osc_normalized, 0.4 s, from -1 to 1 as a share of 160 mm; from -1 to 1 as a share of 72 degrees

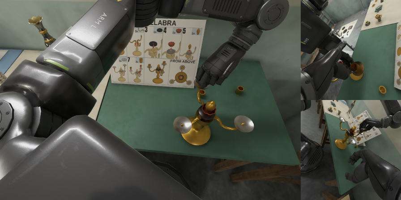R 352 -258 223, 0 0 -100, 21 98 0, 34, tips 14 23 124, 24 71 125, 7 71 125, -10 40 66, -21 39 59. L 425 76 213, -1 1 -100, 96 -28 -1, 0, tips 7 -45 120, 24 -62 125, 6 -56 123, -10 -43 56, -22 -41 51. Base. Head 35 57. Camera 67 37 609, 42 32 -85, 58 -82 -3

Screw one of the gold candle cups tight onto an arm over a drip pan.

[0.000, 0.000, 0.000, 0.000, 0.000, 0.000, 0.30, 0.000, 0.000, 0.000, 0.000, 0.000, 0.000, 0.000, 0.000, 0.000, 0.000, 0.000, 0.000, 0.000, 0.000, 0.000, 0.003, -0.002, 0.007, 0.000, 0.000, 0.000, 0.39, -0.023, 0.189, 0.045, 0.009, -0.115, 0.021, 0.002, -0.118, 0.030, 0.001, 0.017, 0.059, 0.004, 0.014, 0.052, 0.000, 0.000, 0.000, 0.000, 0.000]
